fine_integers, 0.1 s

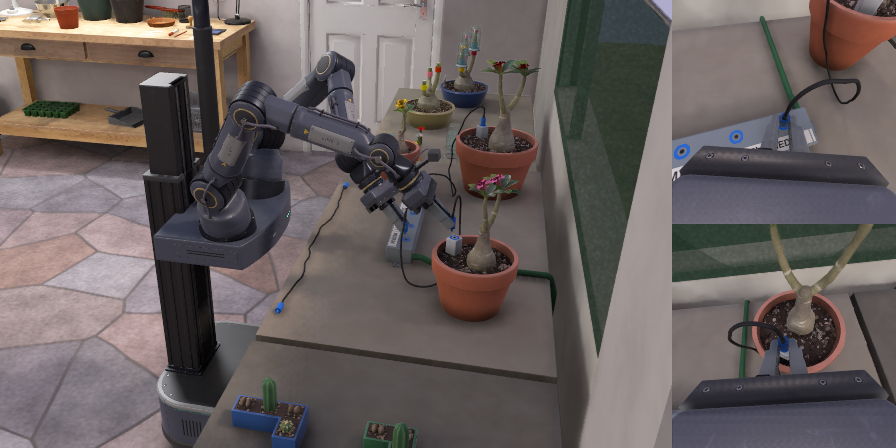R 687 -343 203, 72 -1 -70, -1 -100 0, 13. L 559 -159 88, 67 -25 -70, -35 -94 0, 13. Base. Camera 749 -1790 933, -20 87 -46, 98 22 0
68698,-34318,20307,28903,-132,12178,1274,55918,-15901,8763,27275,-4900,11549,1274,0,0,0

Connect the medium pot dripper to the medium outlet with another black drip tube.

68687,-34170,20170,28915,-121,12172,43,55875,-15912,8678,27271,-4894,11546,0,-6,-1,0
